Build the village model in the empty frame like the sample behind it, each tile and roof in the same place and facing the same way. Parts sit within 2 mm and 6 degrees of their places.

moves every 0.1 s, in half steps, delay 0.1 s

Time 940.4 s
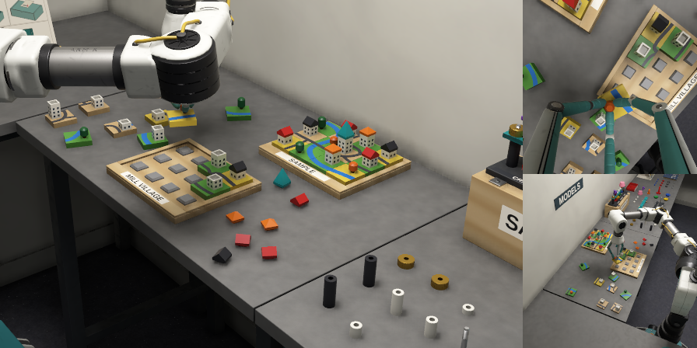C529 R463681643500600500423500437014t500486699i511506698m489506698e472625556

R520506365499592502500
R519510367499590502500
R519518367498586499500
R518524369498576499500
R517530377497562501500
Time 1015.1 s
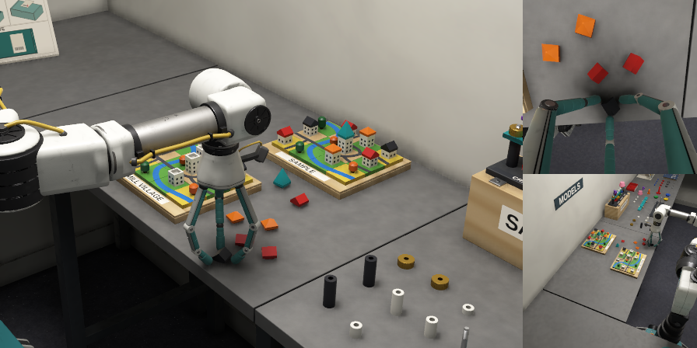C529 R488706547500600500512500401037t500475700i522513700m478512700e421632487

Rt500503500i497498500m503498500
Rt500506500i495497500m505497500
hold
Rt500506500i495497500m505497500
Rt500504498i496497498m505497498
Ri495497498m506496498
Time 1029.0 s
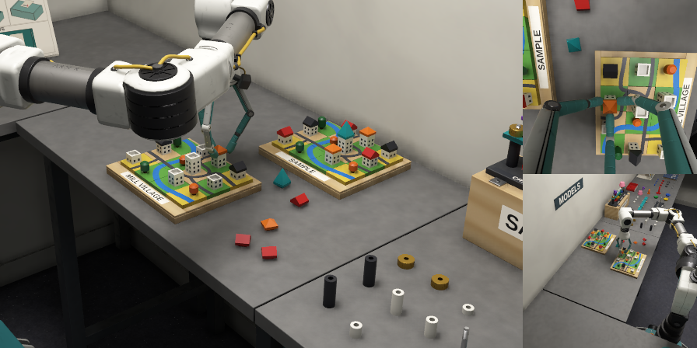C529 R482694621500600500402500479025t500480699i517510699m485509700e466629535

R496502500
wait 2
R498498499t500502499i497498499m501499499
Rt500501500i500501500m500501500
R498496499t500499500i501501500m499501500
R496492500t500498500i502500500m499501500
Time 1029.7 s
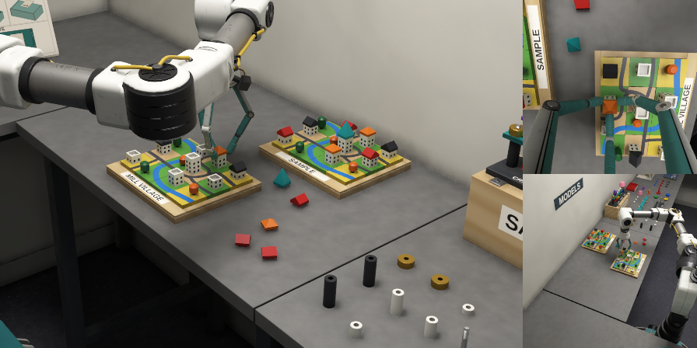C529 R482695621500600500402500479027t500480699i517511699m484510700e465629535

R496480500t500497500i502500500m498501500
R498464499t500497500i503501500m497501500
R515446490t500497500m495503500
R537438478i502501500m496502500e494480487
R566450455500498500500
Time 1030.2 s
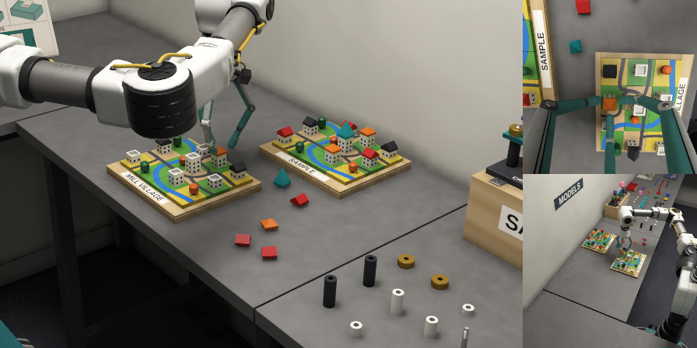C529 R483689620500600500402500479035t500475699i521512699m480512700e465627534

R591472440
R606498428500496500500
R611518426500496500500
R608534427498496499500
R604544431499496497500
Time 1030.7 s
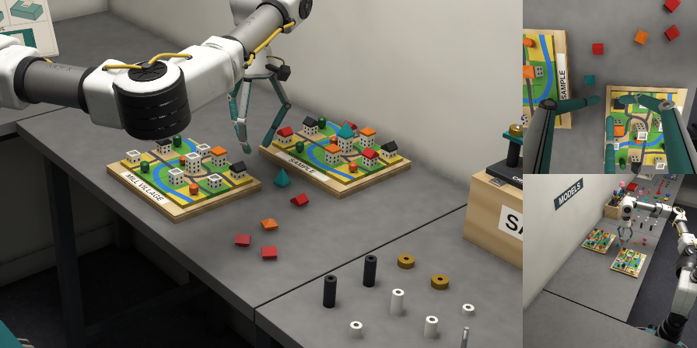C529 R504686607499600500403499477037t500475699i521512699m478513700e463627529

R590552439499496497500
R575556449
R548552466
R527544481
R510526492
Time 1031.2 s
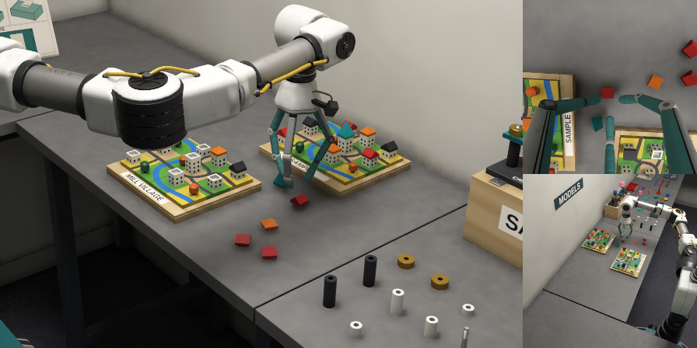C529 R521698596499600500403499475037t500475699i521512699m478513700e463631528

hold
hold
hold
R496516502
R496532502e502504504
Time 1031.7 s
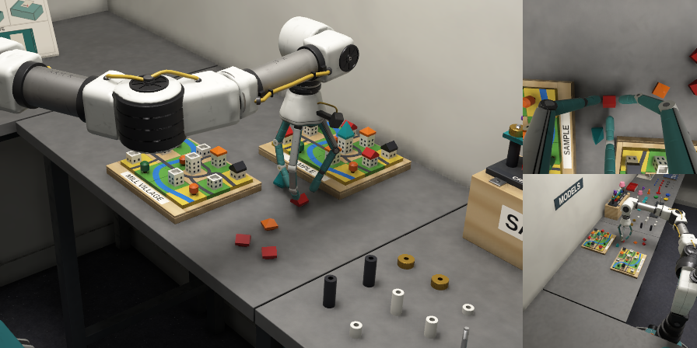C529 R522701595500600500403500475037t500475699i521512699m478513700e462631528

R497536501
R497524501
R497512501
hold
hold
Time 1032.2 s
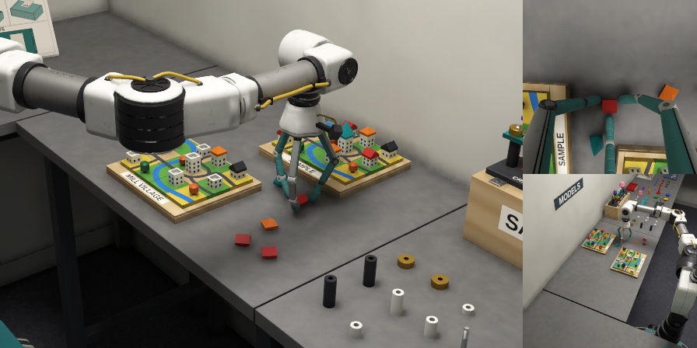C529 R522707595500600500403500475037t500475699i521512699m478513700e463632528

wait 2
Rt500504500i496498500m505497500
hold
Rt500504500i496498500
Rt500504500i496498500m504498500
Rt500504500
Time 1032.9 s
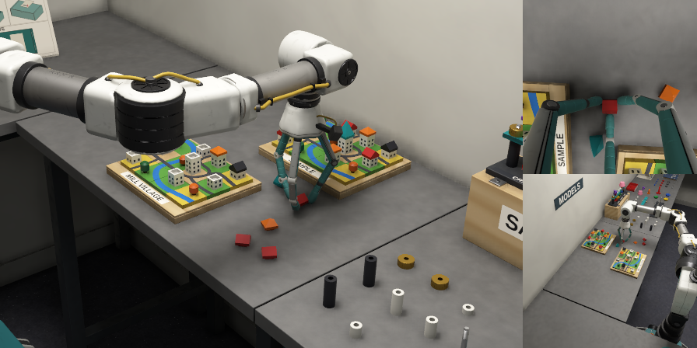C529 R522707595500600500403500475028t500479699i518511699m483510700e463632528

Rt500502499i497497499m503498499
Rt500504499i494496498m506496498
hold
R497488501t500506499i493495498m506497498
R497476501t500505499i494496499m505498499
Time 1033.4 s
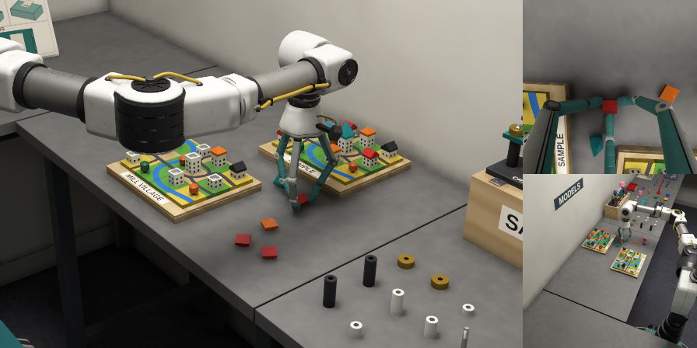C529 R522706595500600500403500475025t500480699i517510699m485509699e463632528

R490456506500494500500i494496498
R480440514500482500500
R462428529500466500500t500504499i494495498
R438426545500450500500
R420434560500434500500
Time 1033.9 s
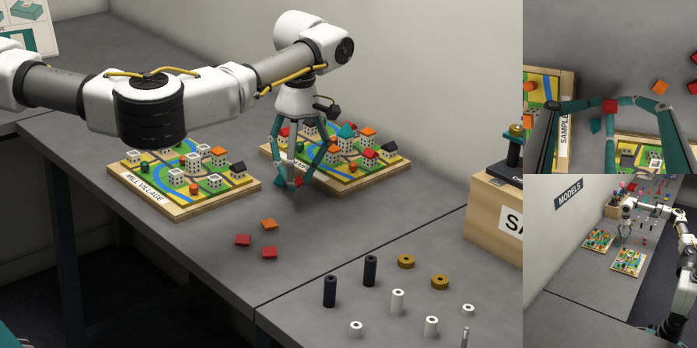C529 R517695599500600500409500459025t500480699i517510700m485509700e463629529

R409446567500418500500
R404456571500408500500
R402466575499402502500e510488522
R400474575499402502500
R398484577499400502500
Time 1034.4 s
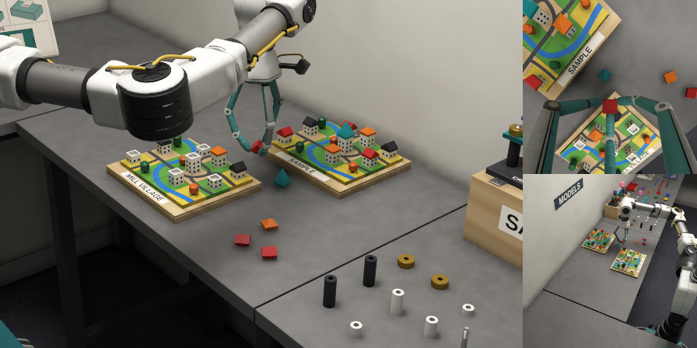C529 R498686615500600500453500412025t500480699i517510700m485509700e465626533

R397496576501406503500
R400506575502416501500
R408518569502432501500
R419532559500448500500
R439540543500466500500e510510527
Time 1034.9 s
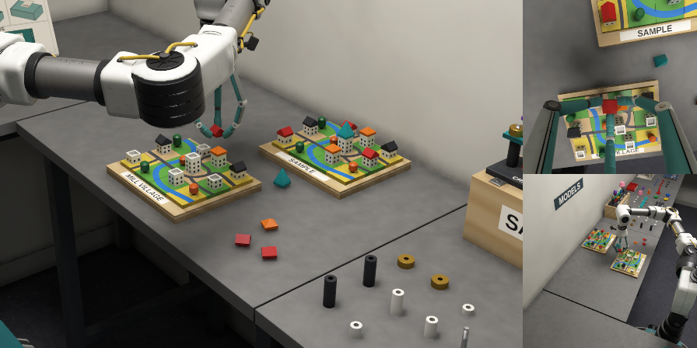C529 R477688630500600500511500401025t500480699i517510700m485509700e469627543

R463542527e505508515
R481532512502494501500
hold
hold
hold
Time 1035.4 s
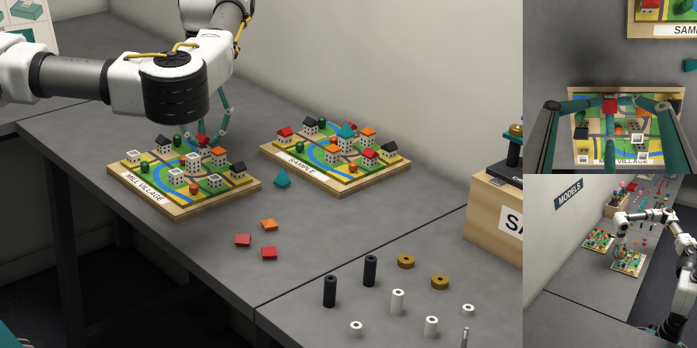C529 R473695633500600500518500402025t500480699i517510700m485509700e469628545

hold
R497500501m504497499
R497502501
R498504499
R498506499
R497508501
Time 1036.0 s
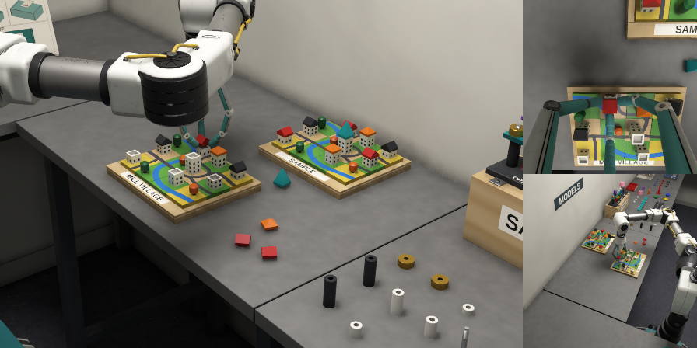C529 R473696633500600500518500402025t500480699i517510700m485509700e469629545

R497508501
R497508501
R496508500
hold
R496502500
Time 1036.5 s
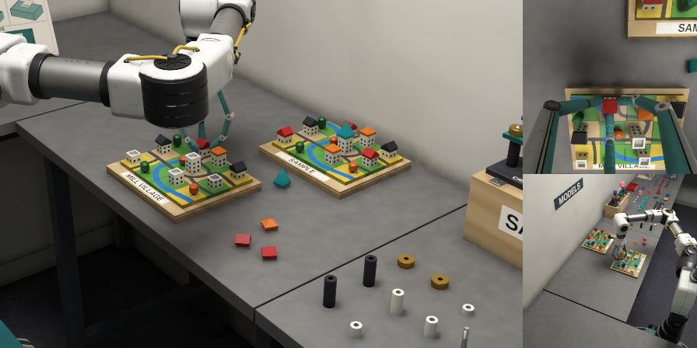C529 R473698633500600500518500402025t500480699i517510700m485509700e469629545

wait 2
R497500501t500502499i497498499m502499499
R497498501t500501500i500500501m500500501
R497496501t500499500i501500500m499500500
R497494501t500498500i501501500m498501500
R497480501t500497500i502501499
R501464498t500497500i503501500m497502500
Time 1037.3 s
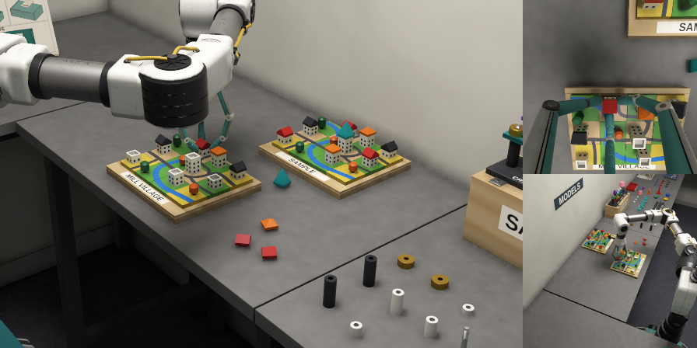C529 R473697633500600500518500402029t500478699i518511700m483510700e469629545

R514444492500498500500t500497500i504502500m494503500
R534432483500496500500
R566436467500494500500
R593452453500492500500
R611476443500488500500
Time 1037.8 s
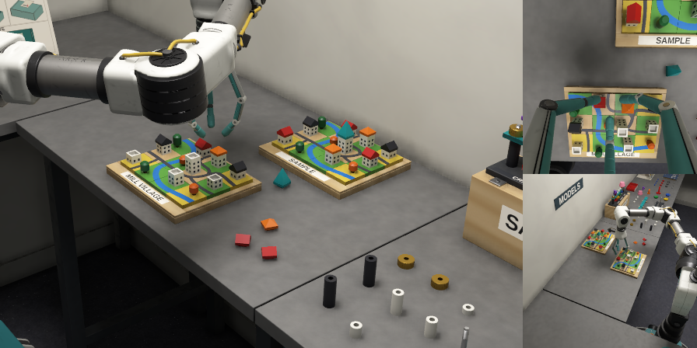C529 R483685629500600500521500402038t500475699i522513700m478513700e468626542

R618498438498486499500
R617522439498486499500e491504476
R611540443499488497500
R593554453499492497500
R571562463499494497500
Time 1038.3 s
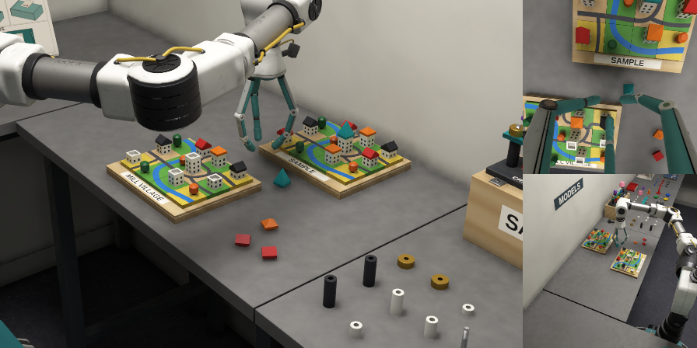C529 R507690616499600500530500405039t500475699i522513700m478513700e467627538

R544560477
R522550487
R506528494
hold
hold
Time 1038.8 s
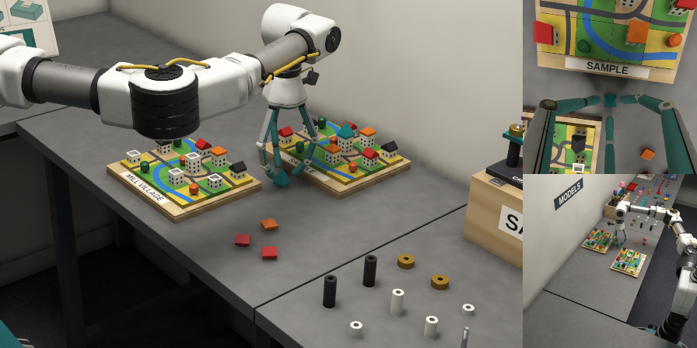C529 R514700613500600500532500405039t500475699i522513700m478513700e467630537

hold
R496516502
R496532502
R496538502
R497526501
R497512501
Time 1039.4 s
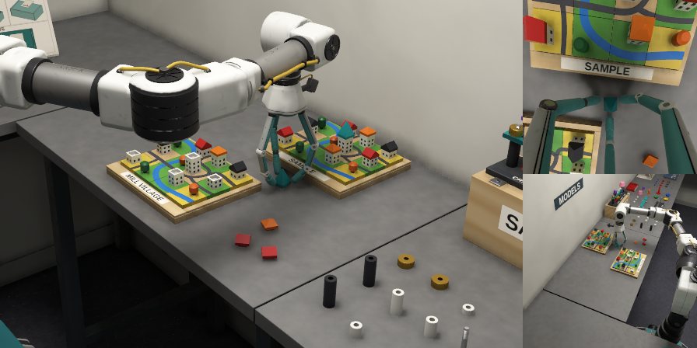C529 R514705613500600499532500405039t500475699i522513700m478513700e467632537

hold
hold
hold
hold
Rt500505500i495497500m506497500
hold
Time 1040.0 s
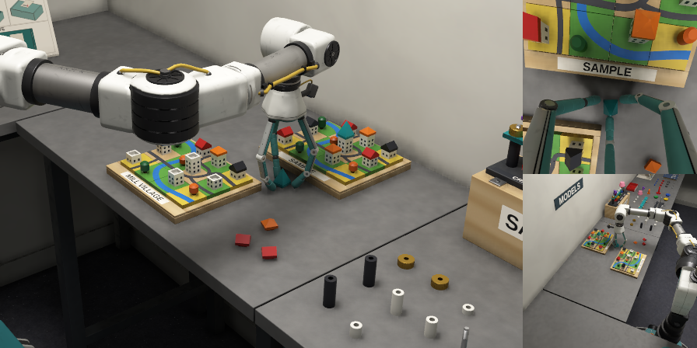C529 R514707613500600500532500405036t500476699i521513700m479512700e467632537

Rt500505500i495497500m506497500
Rt500501500i499499499m502499499
Rt500504499i494496498m506496498
Rm505497498
R496490500t500505499
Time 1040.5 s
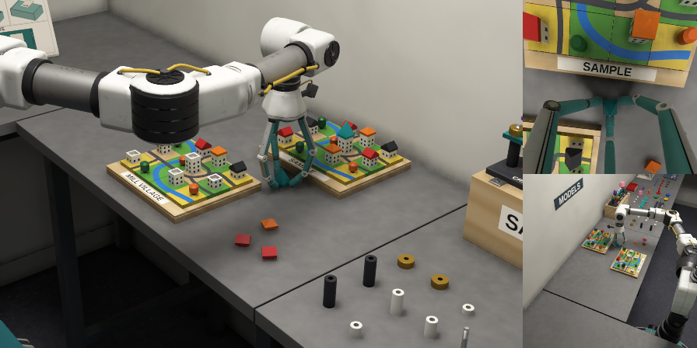C529 R514707613500600500532500405026t500480699i517510699m484509699e467632537

R493476500
R484456500
R467436501500502500500
R445422502500504500500
R420414501500508500500
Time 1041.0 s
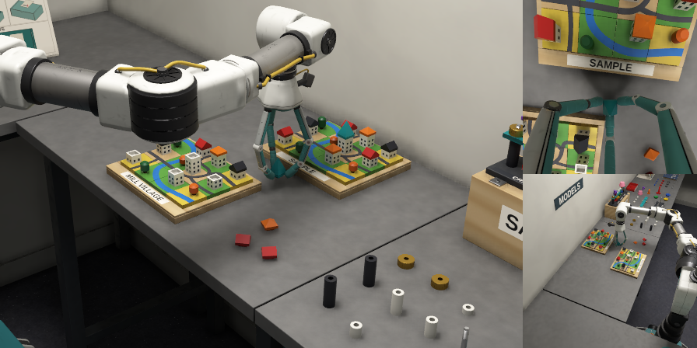C529 R509698613500600500531500405025t500481700i517510699m485509699e466630535

R398418503500510500500
R385428502500512500500
R377442504499514502500i494495498m505498498
R371460502499514502500t500505498e488490474
R377482504499510502500e488490477
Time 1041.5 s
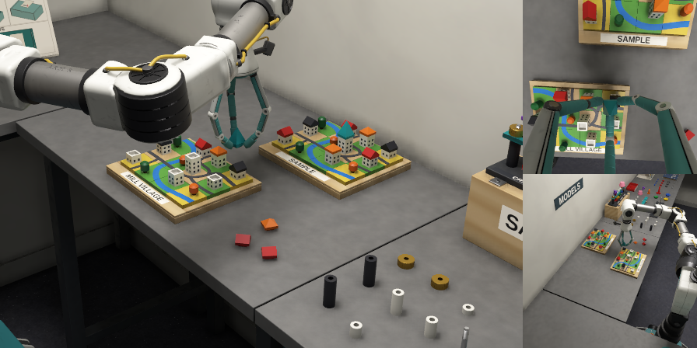C529 R486684614501600500522500402025t500481699i517510699m485509699e463627529

R390508502499508502500m504497499e490502478
R418526500e491506483
R449538500
R474532501
hold
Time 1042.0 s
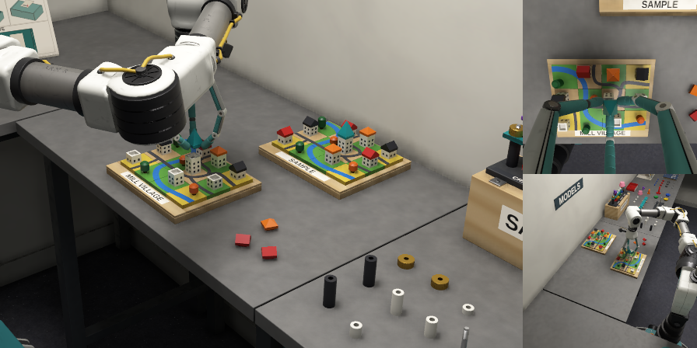C529 R470688614500600499519499402025t500481699i517510699m485509699e462627527

hold
hold
hold
R497498501
R499502502500502500500
R499504502
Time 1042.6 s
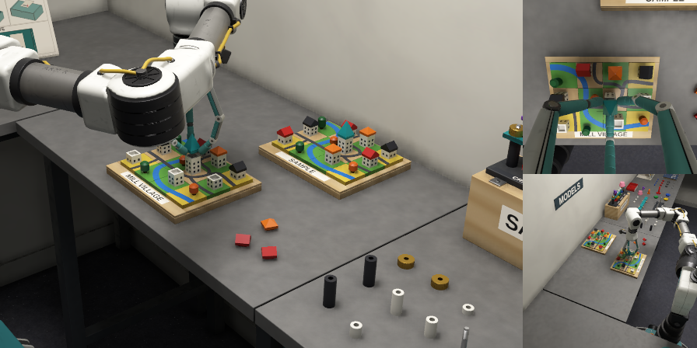C529 R469690614500600500518500402025t500481699i517510699m485509699e462628527

R499506502500504500500
R497508501
R497508501
R497508501
R497506501
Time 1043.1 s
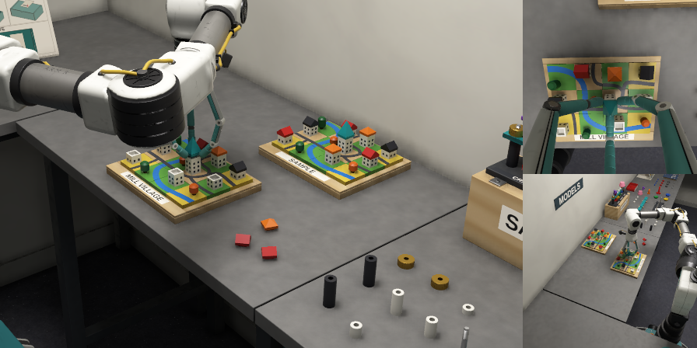C529 R470692614500600500517500401025t500481699i517510699m485509699e462628527

R497506501
hold
hold
hold
Rt500503499i495496498m503498499
R497496501t500501500i498499500m501499500
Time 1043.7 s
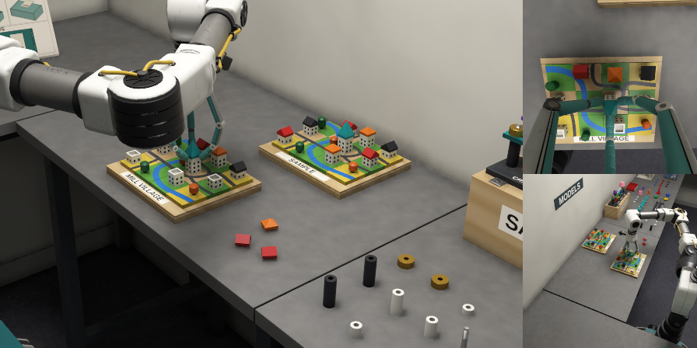C529 R470693614500600500517500401025t500481699i517510699m485509699e462628527

Rt500499500i501500500m499500500
R497492501t500499500i501501500m499501500
R497480501t500498500i502501500m498501500
R497462501t500498500i502501500m498501500
R499438497t500497500i503501500m497502500
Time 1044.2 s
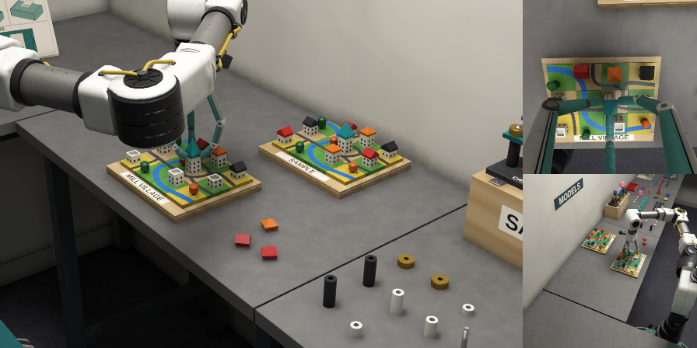C529 R470690614500600500517500401031t500478699i519512700m482510700e462628527

R506424490m496502500
R534440462500496500500t500498500
R561470432500494500500i501500500m498501500
R585500408500492500500
R590520400500490500500
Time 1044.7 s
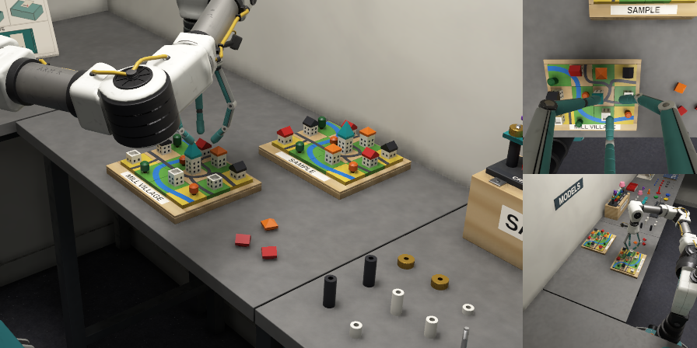C529 R479681605499600500519500402037t500475699i522512700m478512700e458627521

R591530401500486500500
R590538402499482497500
R588542406499482497500
R583548407499484497500
R574552418498488499500
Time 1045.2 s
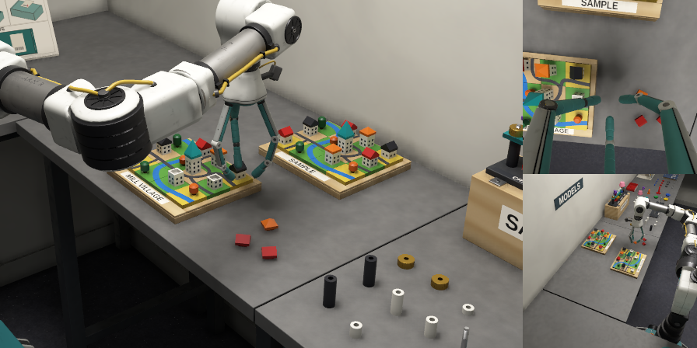C529 R498689584499600500531500405037t500475699i522512700m478512700e450630510

R561554432498492499500
R542550453499494497500
R524542472
R508526486
hold
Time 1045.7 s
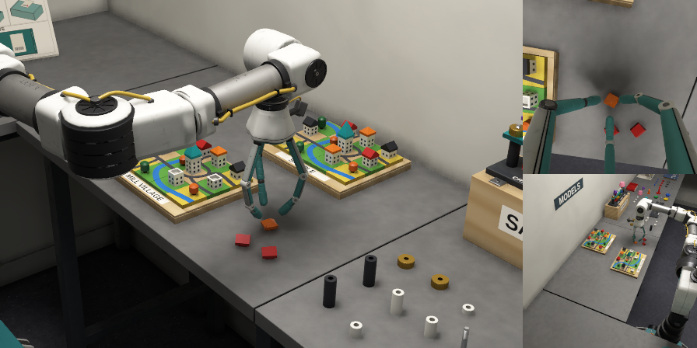C529 R508700573500600500535500406037t500475699i522512700m478512700e448631508

hold
hold
R497514501
R496530502
R497534501
R497526501
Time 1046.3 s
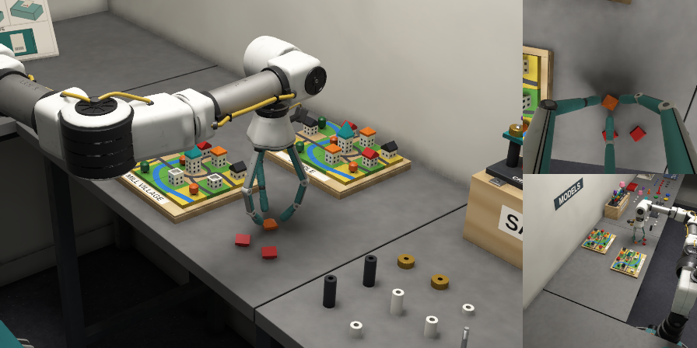C529 R508704573500600500535500406037t500475699i522512700m478512700e448631507

hold
hold
hold
hold
Rt500504501i495497500m505498500
hold
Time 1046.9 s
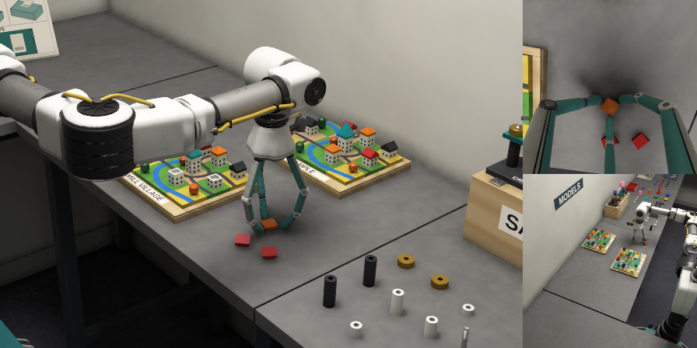C529 R508706573500600500535500406035t500476699i521512700m479512700e448631507

Rt500505500i495497500m504497500
Rt500502500i499499500m501499500
Rt500505498i494497498m506497498
Ri493497498m507497498
R493490503t500505499i492496498m507496498
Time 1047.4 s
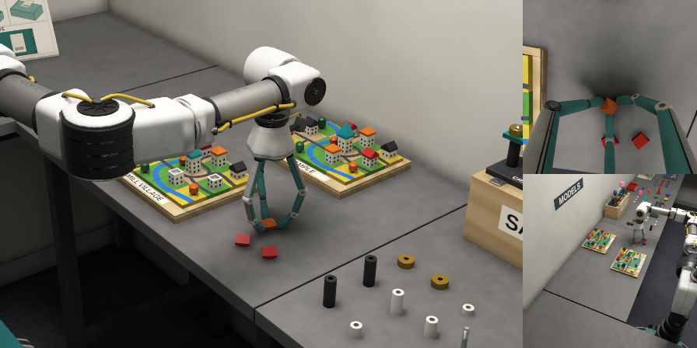C529 R508706573500600500535500406025t500482699i517509700m483510699e448631507

R490476506m507496498
R475460515500498500500
R454448526500494500500i493497498
R432442541500488500500m507497498
R410440554500480500500
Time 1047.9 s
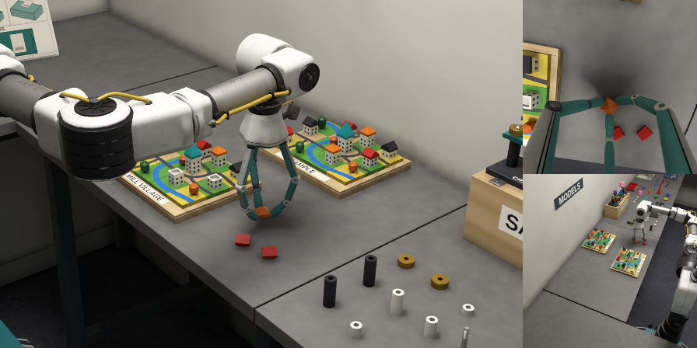C529 R503700576500600500536500407025t500482699i517509700m482509699e447631507

R395444563499474502500
R386450570499468502500
R385458572499466502500
R383468572501468503500
R386478570502474501500e522494522
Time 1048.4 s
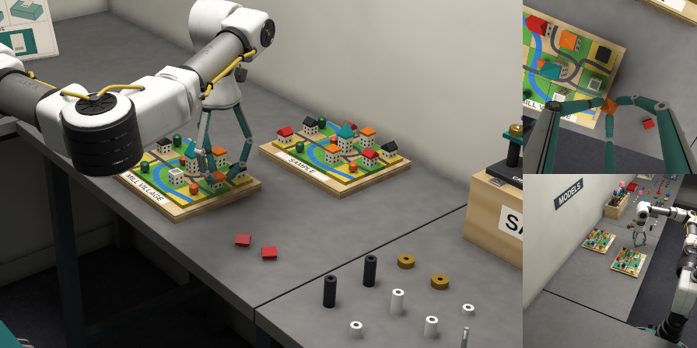C529 R479689592500600499557499418025t500482699i517509700m482509699e450630510

R395492563502480501500e523492523
R415506549502486501500
R443520534
R468522518
R484514507
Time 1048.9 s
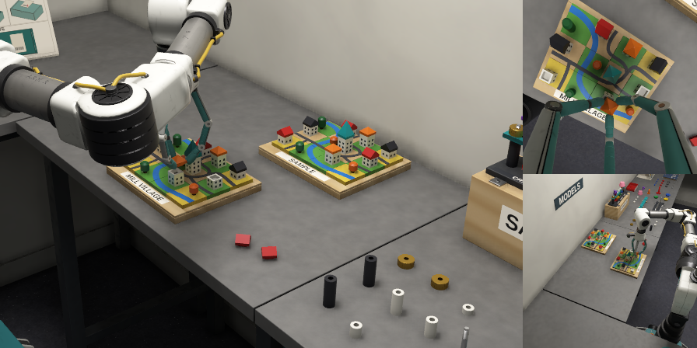C529 R463691602500600500565500424025t500482699i517509700m483509699e454629515

hold
hold
hold
Rm508498498
R500502500
R500504500
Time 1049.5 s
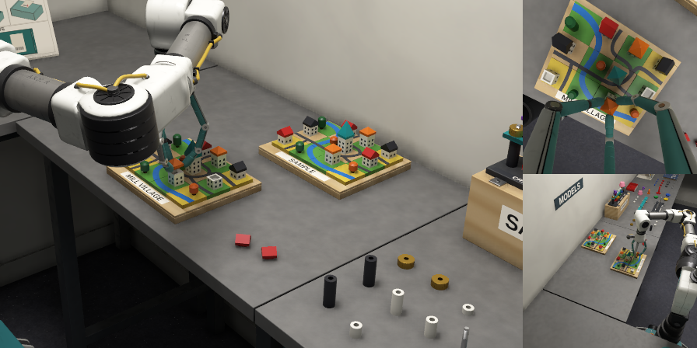C529 R462692602500600500565500424025t500482699i517509700m483510699e454629515

R500508500
R498508499
R497508501
R496508500
R496508500
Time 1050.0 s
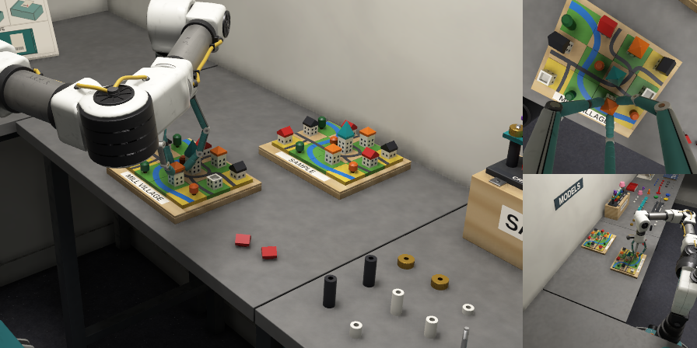C529 R463694602500600500565500424025t500483699i517509700m483510699e454630514

R497508501
hold
R497500501
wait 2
R497498501t500502499i496499499m503498499
R497496501t500499500i499500500m500500501
Ri501500500m499501500
R497494501t500498500i501501500m499501500
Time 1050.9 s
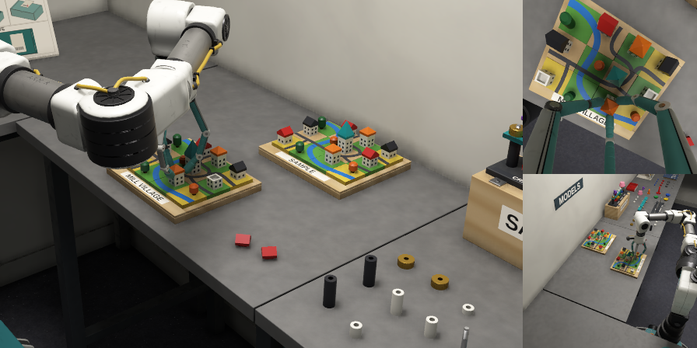C529 R463695602500600500565500424027t500482699i518509700m482510700e453630514

R497482501t500498500i502501500m498501499
R499468497t500497500i502502500m498502500
R508450486498498499500t500495500i504503500m496502500
R522440471498496499500m498501500
R543448444500492500500t500497500
